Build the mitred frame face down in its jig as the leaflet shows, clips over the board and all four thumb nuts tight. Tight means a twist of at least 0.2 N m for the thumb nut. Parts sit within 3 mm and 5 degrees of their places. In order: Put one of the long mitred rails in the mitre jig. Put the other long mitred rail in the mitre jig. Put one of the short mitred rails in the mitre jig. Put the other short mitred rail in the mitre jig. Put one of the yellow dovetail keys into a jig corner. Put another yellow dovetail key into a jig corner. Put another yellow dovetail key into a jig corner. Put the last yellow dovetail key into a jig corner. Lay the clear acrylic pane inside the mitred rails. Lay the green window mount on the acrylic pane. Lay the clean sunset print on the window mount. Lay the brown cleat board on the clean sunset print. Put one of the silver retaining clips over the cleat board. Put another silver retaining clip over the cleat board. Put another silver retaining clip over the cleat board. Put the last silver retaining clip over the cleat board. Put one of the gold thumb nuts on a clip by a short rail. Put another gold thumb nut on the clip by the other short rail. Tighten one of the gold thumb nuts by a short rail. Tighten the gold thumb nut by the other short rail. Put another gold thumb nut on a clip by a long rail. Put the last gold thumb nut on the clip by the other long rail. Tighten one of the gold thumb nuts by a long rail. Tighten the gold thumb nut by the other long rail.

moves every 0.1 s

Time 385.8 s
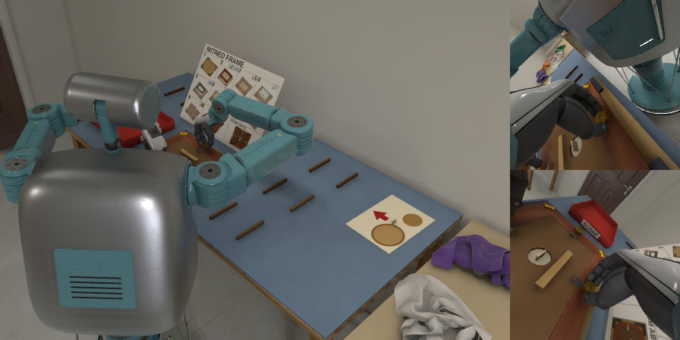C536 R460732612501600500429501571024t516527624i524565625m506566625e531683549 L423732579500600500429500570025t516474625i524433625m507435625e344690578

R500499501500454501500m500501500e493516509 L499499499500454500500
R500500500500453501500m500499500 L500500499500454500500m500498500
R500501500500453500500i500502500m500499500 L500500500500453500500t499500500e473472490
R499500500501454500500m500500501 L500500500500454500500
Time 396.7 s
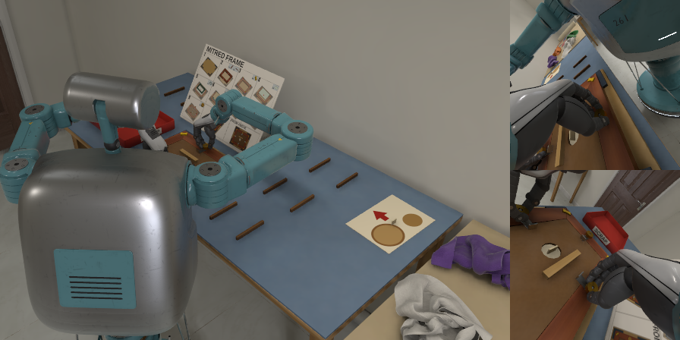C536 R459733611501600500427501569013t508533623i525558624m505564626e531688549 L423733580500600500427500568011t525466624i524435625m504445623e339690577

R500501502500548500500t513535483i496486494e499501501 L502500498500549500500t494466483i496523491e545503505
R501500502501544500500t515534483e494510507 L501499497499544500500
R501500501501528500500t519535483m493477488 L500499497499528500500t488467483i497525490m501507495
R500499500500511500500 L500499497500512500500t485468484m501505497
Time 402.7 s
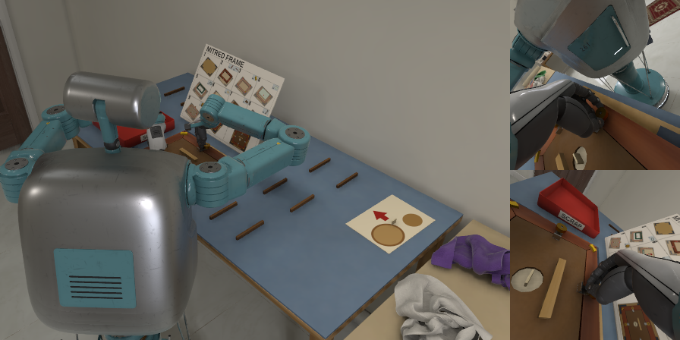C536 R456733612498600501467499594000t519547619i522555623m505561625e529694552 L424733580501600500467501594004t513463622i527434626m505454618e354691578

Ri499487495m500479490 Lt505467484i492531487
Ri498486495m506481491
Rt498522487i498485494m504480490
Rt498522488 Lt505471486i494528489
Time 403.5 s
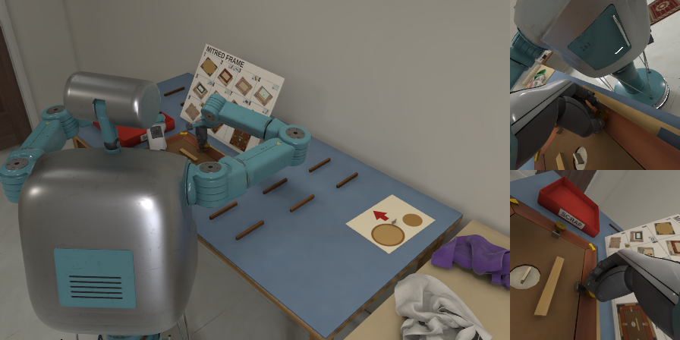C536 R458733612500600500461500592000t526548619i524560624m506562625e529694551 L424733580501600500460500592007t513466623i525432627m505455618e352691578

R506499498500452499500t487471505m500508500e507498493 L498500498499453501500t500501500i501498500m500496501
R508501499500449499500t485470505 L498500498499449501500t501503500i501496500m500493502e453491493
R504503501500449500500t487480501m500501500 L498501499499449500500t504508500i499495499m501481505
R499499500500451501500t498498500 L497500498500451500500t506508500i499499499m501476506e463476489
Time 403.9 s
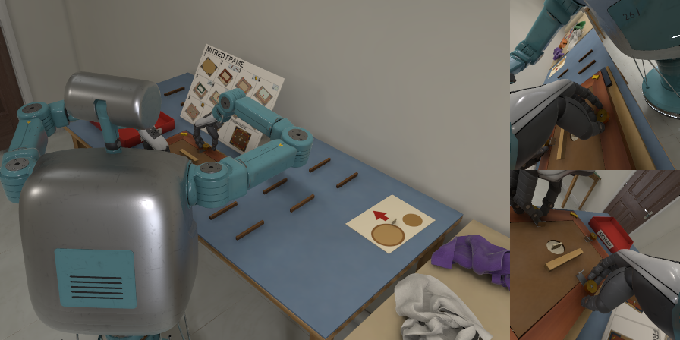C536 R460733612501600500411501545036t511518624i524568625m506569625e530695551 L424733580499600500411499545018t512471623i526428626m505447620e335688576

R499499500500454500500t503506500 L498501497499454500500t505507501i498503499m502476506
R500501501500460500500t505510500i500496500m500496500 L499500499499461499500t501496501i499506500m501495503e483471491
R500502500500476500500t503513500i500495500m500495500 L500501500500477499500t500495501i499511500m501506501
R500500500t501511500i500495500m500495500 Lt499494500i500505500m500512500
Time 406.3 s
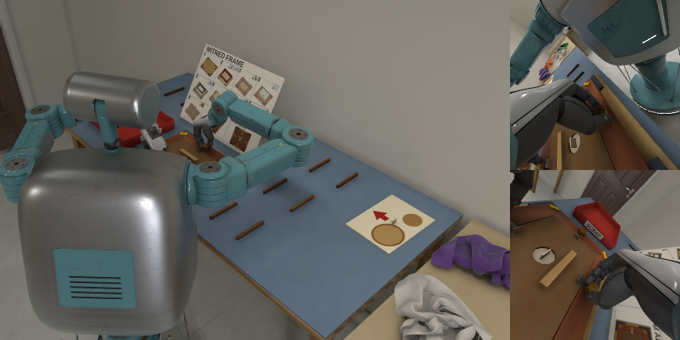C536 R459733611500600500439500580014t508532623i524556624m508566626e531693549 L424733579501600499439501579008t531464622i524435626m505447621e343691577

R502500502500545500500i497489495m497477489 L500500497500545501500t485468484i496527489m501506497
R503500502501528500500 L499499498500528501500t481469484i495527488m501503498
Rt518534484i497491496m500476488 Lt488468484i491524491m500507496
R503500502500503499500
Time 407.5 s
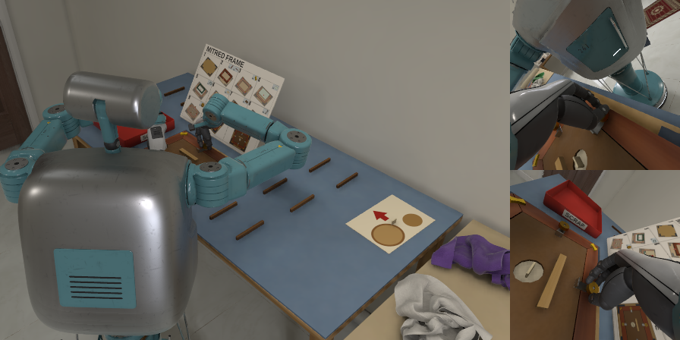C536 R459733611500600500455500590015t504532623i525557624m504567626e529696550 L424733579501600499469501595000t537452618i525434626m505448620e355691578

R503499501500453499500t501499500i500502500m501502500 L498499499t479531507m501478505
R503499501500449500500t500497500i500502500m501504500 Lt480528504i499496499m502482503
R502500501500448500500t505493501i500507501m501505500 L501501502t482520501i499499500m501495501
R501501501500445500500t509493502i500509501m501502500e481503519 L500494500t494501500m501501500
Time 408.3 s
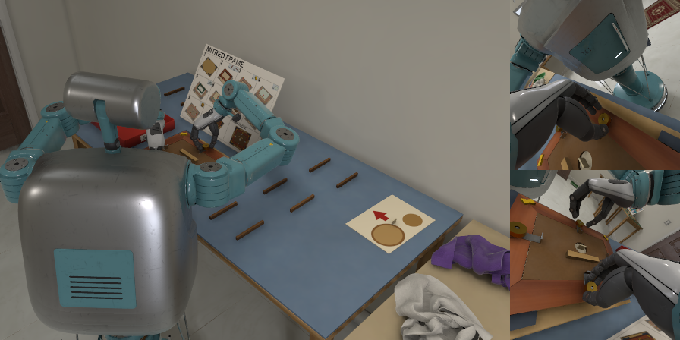C536 R460733612500600501400500493022t515529625i524567625m506566626e521699558 L423729579500600499468501595030t515476624i523431625m507431625e354689578

Rt500502499i500499499m500498499
Rt501505498i499496499m500497498
Rt501509497i499495499m500495497
Rt501511497i499495499
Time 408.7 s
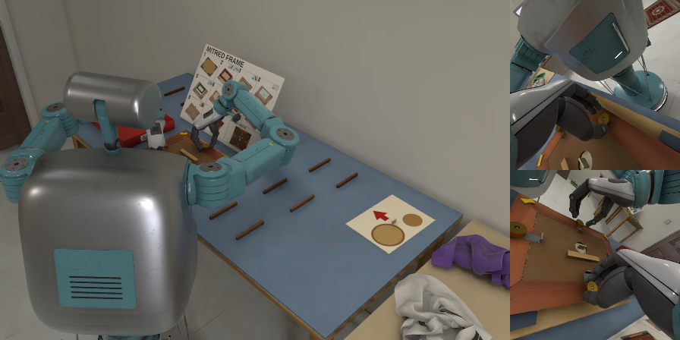C536 R460733612500600501400500493019t515531624i523563624m506566625e521698558 L423729579500600499468501595029t515475624i523431625m507431625e354689578

R500500500500499500500
Ri500498500
Rm500494498
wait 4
R499500500
hold
hold
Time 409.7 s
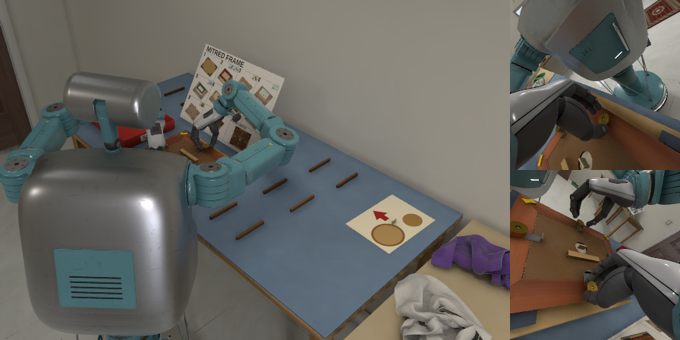C536 R460733612500600501400500492018t515531624i524563625m507566625e520699558 L423729579500600499468501595029t515475624i523431625m507431625e354689578

R499499500500502500500t502513496i499497499m499493498
R499499500500507500500t503525491i499491497m499487495
R499500500500525500500t505536483i498485494m499482492
R499500500500545500500t505536482i498485494m499481491
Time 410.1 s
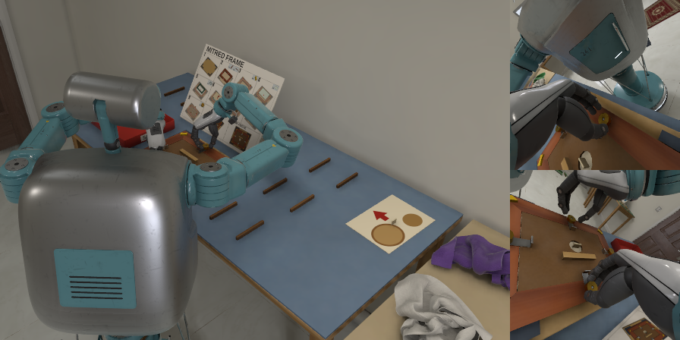C536 R460733612501600500401501516015t512532624i524561624m506565625e523699556 L423729579500600499468501595029t515475624i523431625m507431625e354689578

R498500500500553500500t507537482i497485494e525491477
R498500501500553501500i497486495m499481491
R499500502500552501500t515536483i497488496m499480491e508496492
R500500503500552500500t519537482i497491496m499479490e497511502
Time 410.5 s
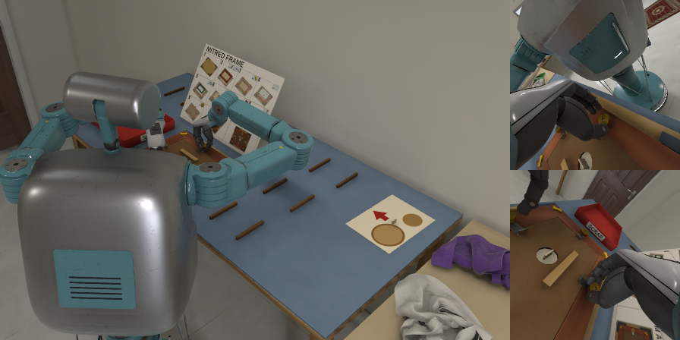C536 R458733611500600499438501578012t509533623i523554622m506567625e531696549 L423729578500600499468501595029t515475624i523431625m507431625e354689578

R502500505501547500500
R504500506501530500500t508533483i499495498m498474488 L500500501
Rt498519490i498489496m498481492
Ri498485495
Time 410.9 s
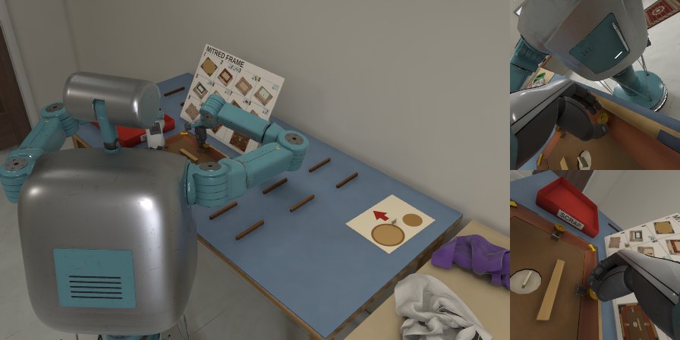C536 R457733612499600501468499595000t520555616i523560624m508560624e528699552 L423729579500600499468501595029t515475624i523431625m507431625e354689578

R507500498i497483494m495484493
Rt500515491i498482493m498482491
Ri497481493m500482491
Rt501515491
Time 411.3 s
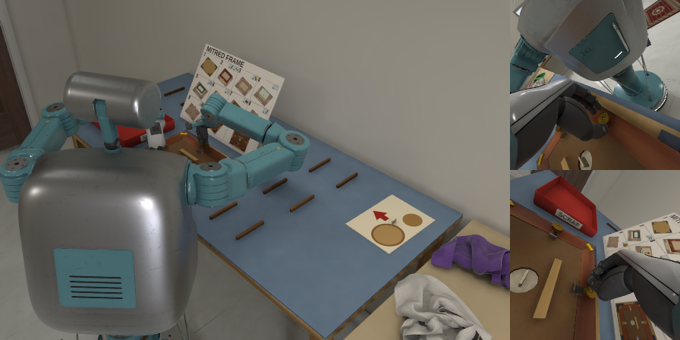C536 R458733613499600501468498595000t519555617i523560625m506558624e528699552 L423729579500600499468501595029t515475624i523431625m507431625e354689578

hold
R503502496t500506496i499486495m498489494
R503501496499498499500t498487504i501498498m498500498
R503501496498481498500t497472508i502507500m499509501
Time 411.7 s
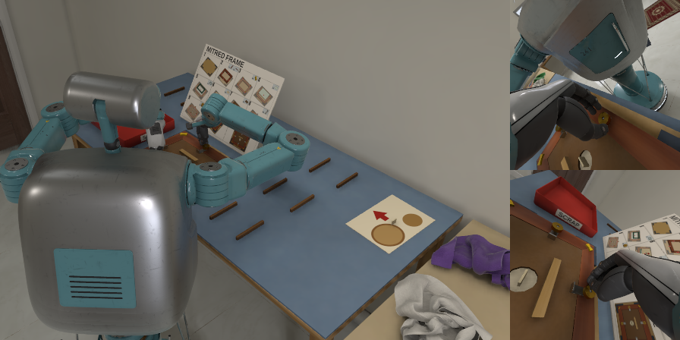C536 R458732613500600501465498594000t518553617i523560625m506559624e528699551 L423729579500600499468501595029t515475624i523431625m507431625e354689578

R503502496498461498500t497471507i501508500m500511501
R503503498499450499500t497470507m501510502
R503506500499447500500t497474504m500504500
R503507500499444499500t497475503
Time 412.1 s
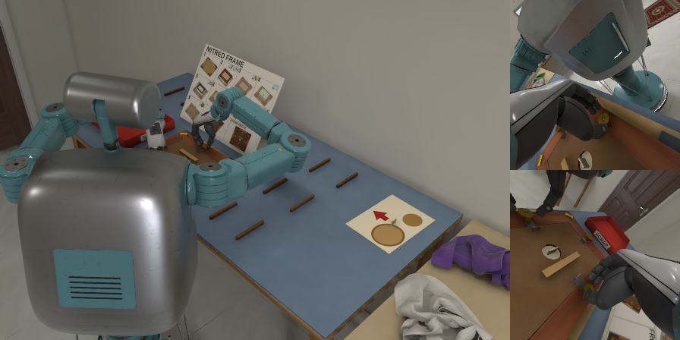C536 R459732612501600500413501549030t516524624i524568625m506569625e529699551 L423729579500600499468501595029t515475624i523431625m507431625e354689578

R503507500499441500500t497482502m500499500
R500500500500448501500t500506500i500497500m500496500e473499524
R499499499500470501500t501517500
R500499500500490500500i500496500m500495500
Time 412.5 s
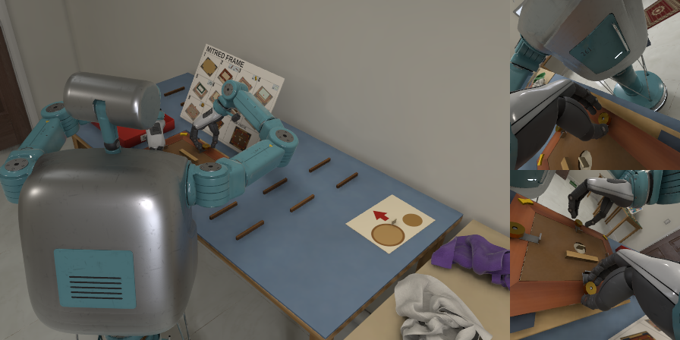C536 R459733612500600500400500493025t515526625i524565625m506566625e520700559 L423729579500600499468501595029t515475624i523431625m507431625e354689578

R501500500t500507499i500496500m500496500
Rt500500499i500496500m500496500
Rt500502499i500501500m500499499
Rt501507499i499500500m500498499
Rt501512498i499499500m500497499
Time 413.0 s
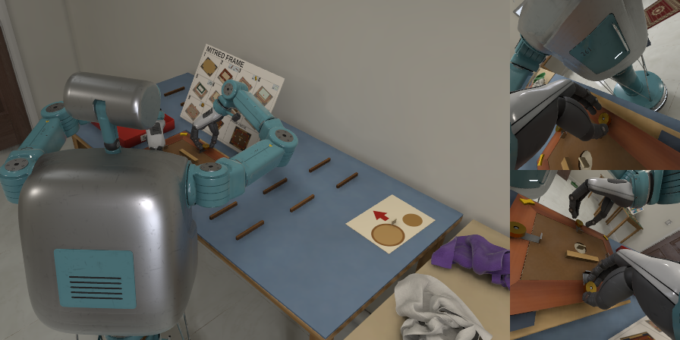C536 R459733612500600500400500493020t515529624i524564625m506564625e520700559 L423729579500600499468501595029t515475624i523431625m507431625e354689578

Rt501512497i499496499m500495498
hold
Ri500495498m500494498
Rt500507498i500497499m500496499
hold
Rt501509498m500495499
R500500500500501500500t502517495i499494498m499492497
R500500499500504500500t503527490i498489496m499487494
R500501499500521500500t503528489i498488496m499487494
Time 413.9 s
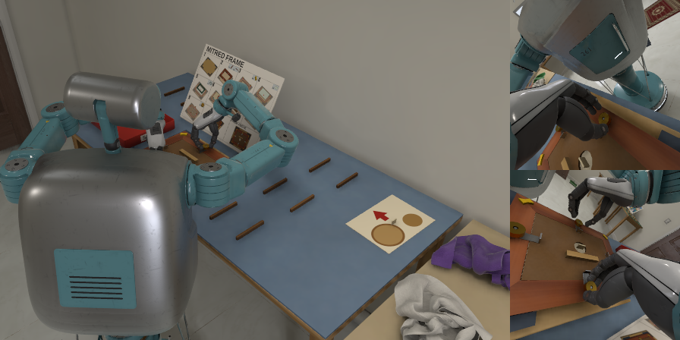C536 R460733612500600500400500495017t515531624i524562625m506563625e520700558 L423729579500600499468501595029t515475624i523431625m507431625e354689578

R500501500500542500500t503529488i498488496m500486494
R500500500500552500500t505527489m500487494
R500500500500553500500t509530488i497487496m499484493
R499501500500552501500t512533486i497485495m498482492
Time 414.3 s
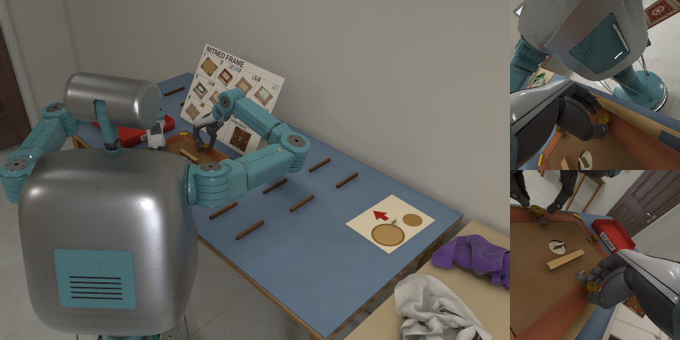C536 R459733612501600500418501557015t507533623i524561624m507564625e529699550 L423729579500600499468501595029t515475624i523431625m507431625e354689578

R499501499500553501500t516536483i497484494m498480490e499509498
R499500499500549501500i496482492m500483491
R500500500500532500500t521532484e491510507
R497500498500512500500t515528486i496480493m501487495
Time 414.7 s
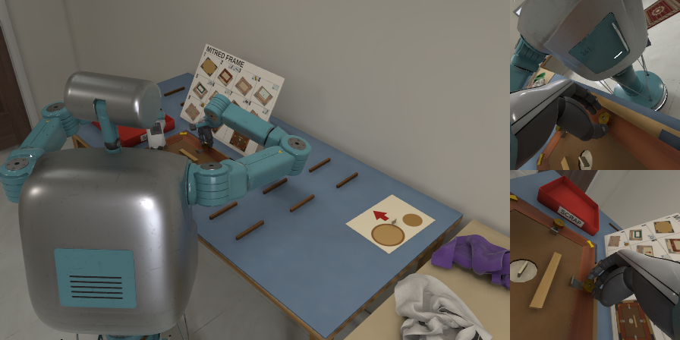C536 R460733613500600501467499594000t505544619i524563625m506555622e528702550 L424730579500600499468501595029t515475624i523431625m507431625e354689578

hold
Ri496479492
Rt512520490i495479492m497485493
Rt512519490i495480492
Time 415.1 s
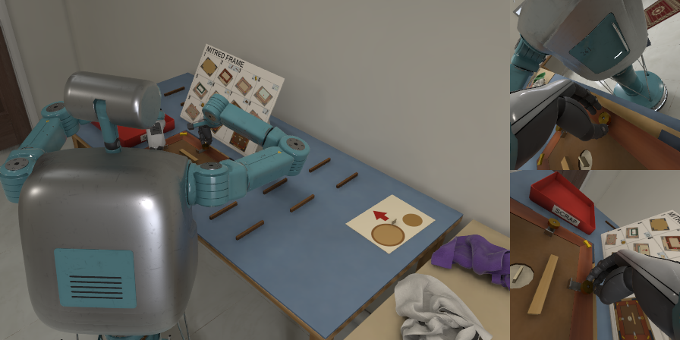C536 R460733613500600501470499595000t506551617i526560625m506557624e528703551 L423729579500600499468501595029t515475624i523431625m507431625e354689578

R496501495t511508497i496487495m500492495
R497501495498494500500t508489505i497500499m505502499
R497501495498474499500t508476507i498508500m504510500
R498501495498455499500t508474507i500509500m501510500e507495494
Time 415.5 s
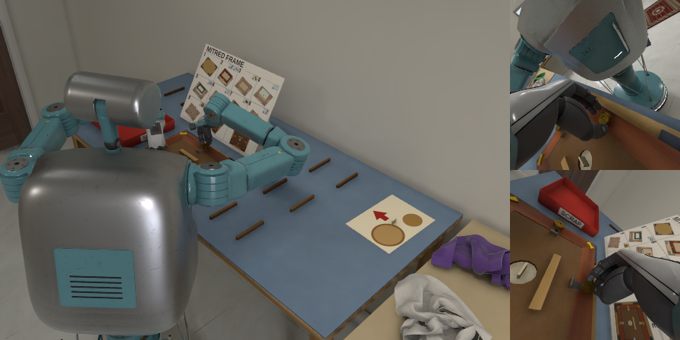C536 R460732613501600501457499590000t505549618i525562625m505561625e528702550 L423729579500600499468501595029t515475624i523431625m507431625e354689578

R498501495499446500500t510470507i499508500m501508501
R500504497499445500500t513475505i499504501
R501503501500443500500t510484502i499500500
R501500501500441501500t502503500i500499500m500499500
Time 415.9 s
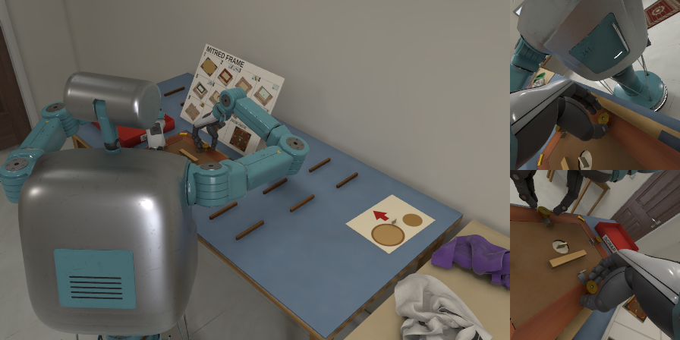C536 R460733612501600500406501533036t518518625i524569626m506569626e526702553 L423729579500600499468501595029t515475624i523431625m507431625e354689578

R499500500500454501500t498510500i500494500m500494500
R499501500499477500500t497513500i500495500
Rt498507500i500494500m500494500
R501500499500500500500t499506500i500495500m500500499
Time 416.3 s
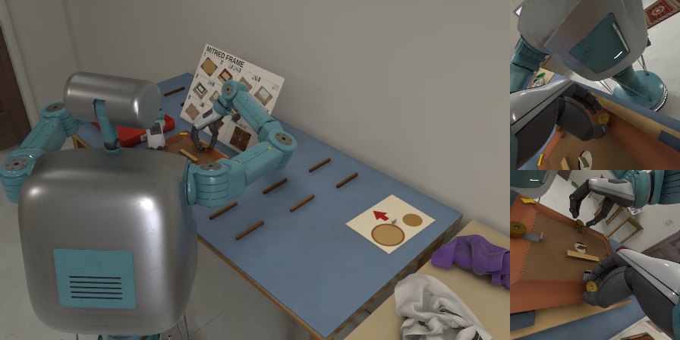C536 R459733612500600500400500492021t516529625i524564626m506565626e519703559 L423729579500600499468501595029t515475624i523431625m507431625e354689578

Rt500503499i500498500m500497499
R501500500t501507498i499498499m500495498
Rm500494498
Rt501506498i499497499
Rm500494498
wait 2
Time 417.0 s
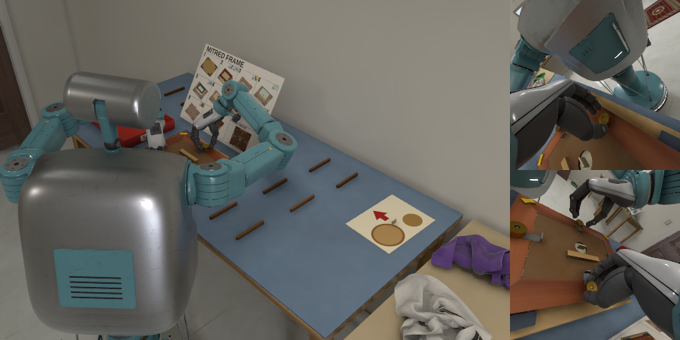C536 R460733612500600500400500493018t515530624i524562625m506565626e519703559 L423729579500600499468501595029t515475624i523431625m507431625e354689578

R500499500500501500500t501508498i499496499m500493498
R500499500500506500500t502517494i499492497m500489495
R500500500500526499500t503526490i498488495m499485493
R500500500500545499500t503526490e527497477
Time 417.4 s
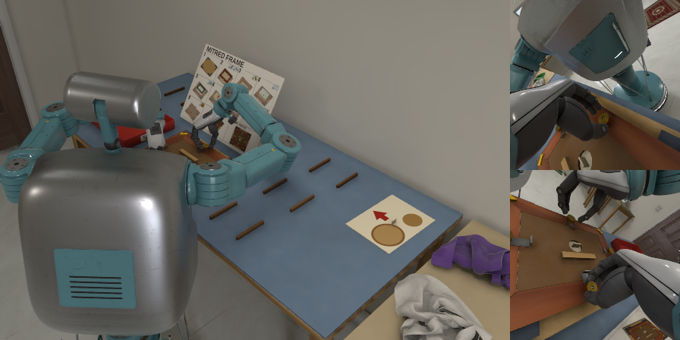C536 R459733612501600500401501517016t512531624i524561625m506564625e522703556 L423729579500600499468501595029t515475624i523431625m507431625e354689578

R500499499500554500500t505527490i498489496m499485494
R500499500500555501500t510531487i497487495m499482492
R500500501500556501500t514534484i497486494m499479490e507507492
R501501503501557500500t509535483i497488495m499476488e494516502
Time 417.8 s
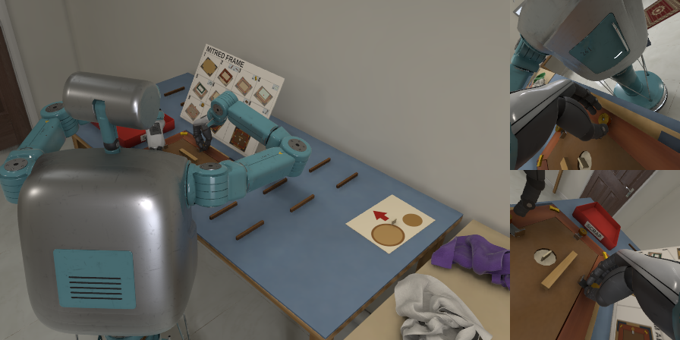C536 R458733611500600499441500581000t521544620i522552621m505565626e529702550 L423729578500600499468501595029t515475624i523431625m507431625e354689578

R504501504501545500500t503528486m500475487
R507500502501524500500t498518491i498489496m500479491
Ri499486495m501481491
Ri498484494
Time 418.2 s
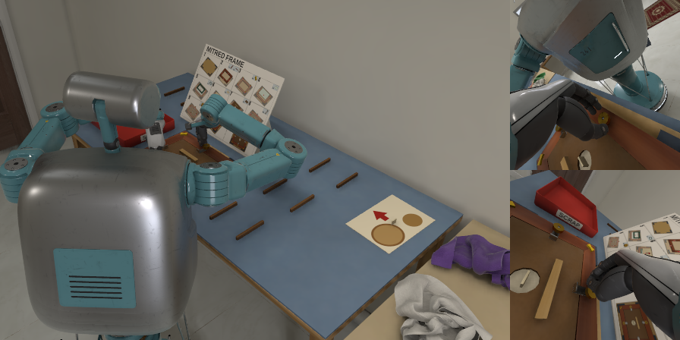C536 R458733613499600501468498595000t524553617i524558624m507560625e526706552 L423729579500600499468501595029t515475624i523431625m507431625e354689578

Rt496516491i498482493m499480490
Rt497515492m498480491 L498497498t500504500i501496500m500496500
Rt494504498i498489496m500488494 L489488491t500510500i501490500m500490500
Rt492485504i498501499m504499498 L478477484t500515500i500485500m500485500
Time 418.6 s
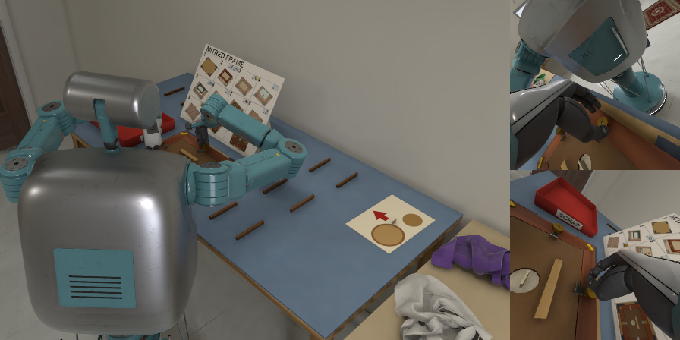C536 R458733613499600501468498595000t524553618i525559625m503560625e526706552 L420726577500600499468501595041t515481624i524425625m507425625e352688578

R505501497t491473507i499509500m504509500 L470469479t500513500i500487500m500487500e466484497
R505501497t489470507i500509500m501510500 L467467478
R505501498t488467508m502509501 L471471480
R506502499t486466506m501504501 L478478485
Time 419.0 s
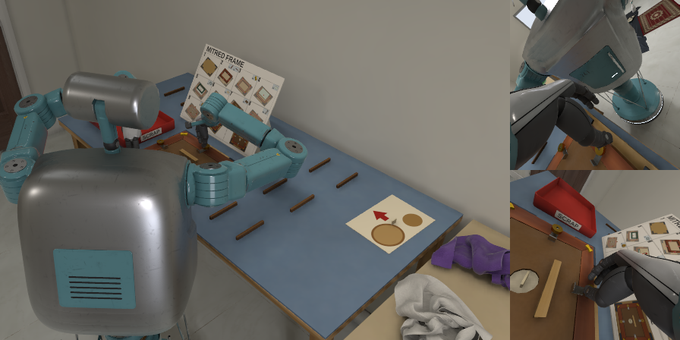C536 R459731612499600501469498595023t517531623i524568625m506570625e526705552 L407714568501600500468500595062t515492624i524415625m507414625e338682576

R504499498t488470503m501500500 L488488492
R504490498499497499500t498494500i500502500m500500499
R518484489500487499500t503501499i500507500m500506499
R537484480500476499500t505499499i500513500m500512500
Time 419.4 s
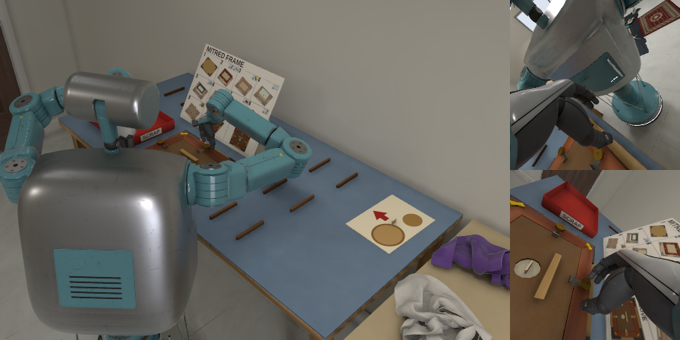C536 R464727609501600501458500591043t513515624i524573625m507573625e529703549 L405712567501600499468501595062t515492624i524414625m507414625e335681575

R550484472500467500500t503493500i500515501m500514501
R555482469499463500500i500510500
R557481468499461500500m500505500 L500500500
R557480468500460500500
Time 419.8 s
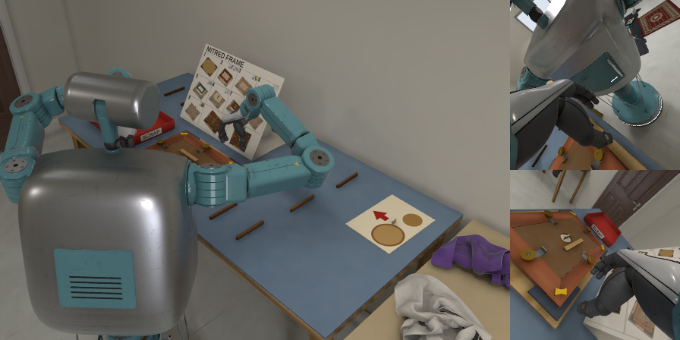C536 R487720596501600501418500557062t515508625i524585625m507585625e543698531 L405712567500600499468501595062t515492624i524414625m507414625e335681575

R557481468500460500500
R555481469499462500500
R547484473499467500500
R536488479499475500500
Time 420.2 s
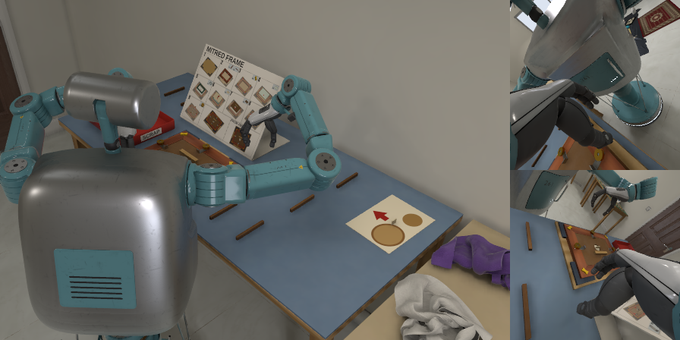C536 R507713585500600501401500511063t515508625i524585625m507585625e546695523 L405712567500600499468501595062t515492624i524414625m507414625e335681575

R520494488499486500500
R507498496
R501500500
hold
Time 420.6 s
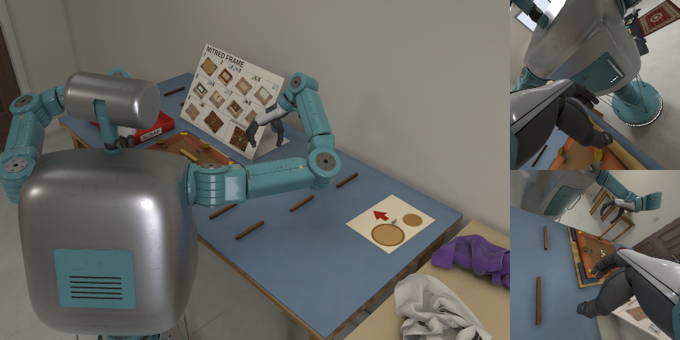C536 R511712583500600501400500504063t515508625i524585625m507585625e546695523 L405712567500600499468501595062t515492624i524414625m507414625e335681575

hold
hold
hold
hold
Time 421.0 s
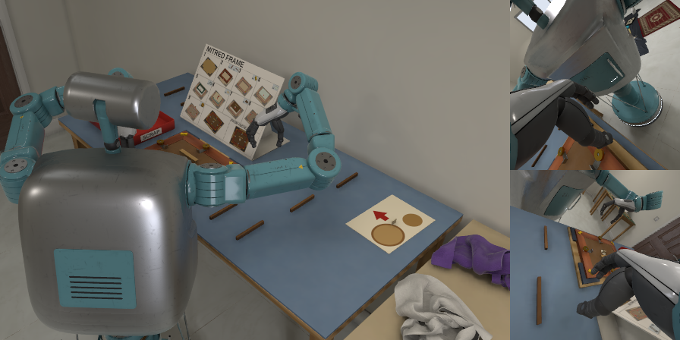C536 R511712583500600500400500504063t515508625i524585625m507585625e546695523 L405712567500600499468501595062t515492624i524414625m507414625e335681575

hold
hold
hold
hold
